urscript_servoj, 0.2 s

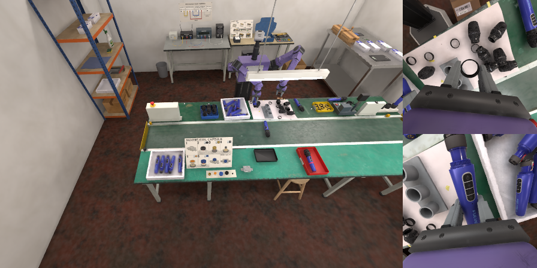R joints 128 7 50 117 -57 -58 -58, 386 -13 121, 13 -4 -99, -25 -97 0, 36. L joints 156 33 20 123 -27 -77 23, 387 252 204, -16 14 -98, 65 76 0, 42. Torso joints 724. Base. Camera 1938 -712 1481, -63 3 -77, 7 100 -2
servoj([2.2288, 0.1248, 0.8807, 2.0366, -0.9909, -1.0155, -1.0166]) # right
rq_move(158) # right
servoj([2.7143, 0.5712, 0.3486, 2.1482, -0.4788, -1.3365, 0.4094]) # left
rq_move(142) # left
set_torso([0.724])
set_base([0.000, 0.000, 0.0000])

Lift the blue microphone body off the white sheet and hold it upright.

servoj([2.3794, -0.0500, 0.8279, 2.0364, -0.8920, -1.0096, -0.5509]) # right
rq_move(254) # right
servoj([2.7126, 0.5708, 0.3492, 2.1481, -0.4804, -1.3343, 0.4096]) # left
rq_move(168) # left
set_base([0.000, 0.000, 0.0002])
